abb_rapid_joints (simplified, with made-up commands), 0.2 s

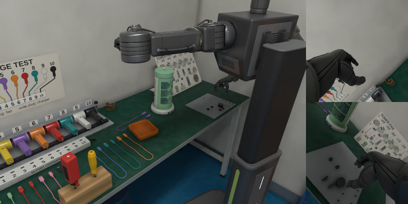R joints 43 68 -95 111 9 -27 63, 390 -250 911, 0 0 -100, 89 45 0, 47, tips 12 10 105, 20 69 105, 5 69 105, -9 34 55, -18 32 50. L joints 78 96 -84 130 33 -43 66, 487 386 1230, 42 4 -91, -90 -8 -42, 23, tips 13 -15 104, 13 -64 105, 6 -37 62, -8 -33 55, -18 -33 50. Torso joints 917. Base. Camera -588 836 1582, 76 -45 -48, -50 -87 2
T_ROB_R: MoveAbsJ [43.2,68.0,-94.6,111.2,9.2,-27.3,62.8], v10, fine, tool0;
T_ROB_R: g_MoveTo 46.8;
T_ROB_R: Set_thumb [12.3,9.8,104.8];
T_ROB_R: Set_index [19.8,68.9,105.4];
T_ROB_R: Set_middle [5.4,69.4,105.2];
T_ROB_R: Set_ring [-8.5,33.8,55.4];
T_ROB_R: Set_little [-18.0,32.4,49.8];
T_ROB_L: MoveAbsJ [77.9,96.5,-84.5,129.6,32.7,-42.6,65.8], v10, fine, tool0;
T_ROB_L: g_MoveTo 23.1;
T_ROB_L: Set_thumb [12.5,-14.6,104.4];
T_ROB_L: Set_index [12.6,-63.9,105.2];
T_ROB_L: Set_middle [5.6,-36.6,62.1];
T_ROB_L: Set_ring [-8.4,-33.5,55.3];
T_ROB_L: Set_little [-17.9,-32.6,49.8];
Set_torso [917.0];
Set_base [0.0,0.0,0.0];

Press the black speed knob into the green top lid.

T_ROB_R: MoveAbsJ [37.4,64.3,-93.6,102.3,-1.2,-22.2,70.6], v300, fine, tool0;
T_ROB_R: g_MoveTo 46.7;
T_ROB_R: Set_thumb [12.4,9.6,104.8];
T_ROB_R: Set_index [19.8,68.4,105.4];
T_ROB_R: Set_middle [5.4,69.1,105.4];
T_ROB_R: Set_little [-17.7,32.3,49.8];
T_ROB_L: MoveAbsJ [77.9,96.5,-84.4,129.6,32.7,-42.6,65.7], v10, fine, tool0;
T_ROB_L: g_MoveTo 23.4;
T_ROB_L: Set_thumb [12.4,-14.7,104.4];
T_ROB_L: Set_index [12.6,-64.4,105.0];
T_ROB_L: Set_middle [5.6,-36.9,61.8];
T_ROB_L: Set_ring [-8.4,-33.4,55.3];
T_ROB_L: Set_little [-17.4,-32.4,49.3];
